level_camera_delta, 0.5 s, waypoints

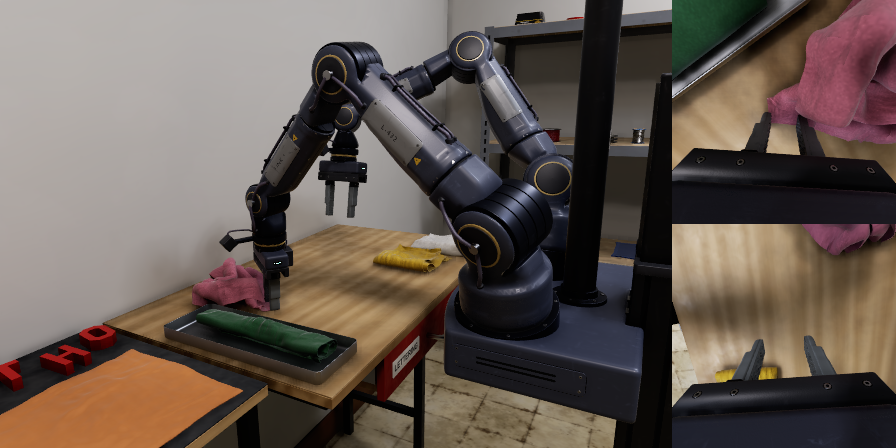R 2 257 1184, -9 98 -15, -84 0 54, 50. L -148 404 994, -3 100 8, -38 -8 92, 32. Base. Camera 1219, -1 24 97, 100 3 0

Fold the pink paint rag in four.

R500501500 L501502500500500500494 B500500500
